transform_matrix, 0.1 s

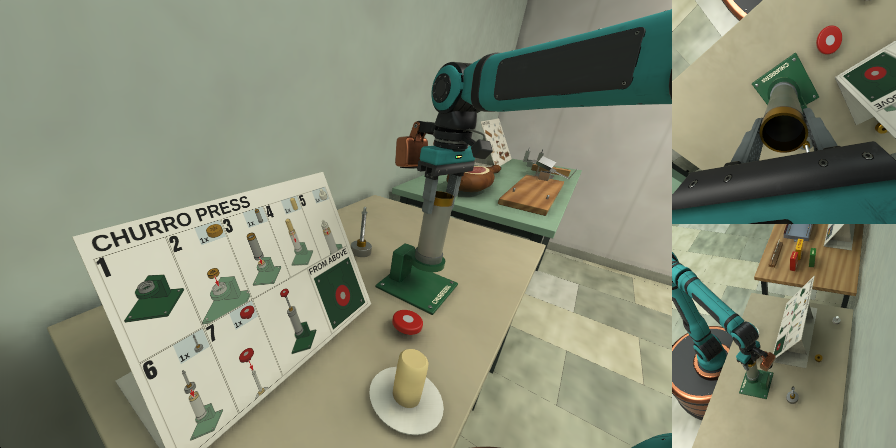R 461 -136 213, 0 0 -100, 13 99 0, 53. Base. Camera 122 420 435, 70 -58 -41, -62 -79 5
matrix: -0.992 0.127 -0.004 0.461 0.127 0.992 0.001 -0.136 0.004 0.000 -1.000 0.213; gripper: 0.053
base: 0.000 0.000 0.000

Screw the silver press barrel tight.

matrix: -0.988 0.153 -0.005 0.461 0.153 0.988 0.001 -0.136 0.005 0.000 -1.000 0.213; gripper: 0.068
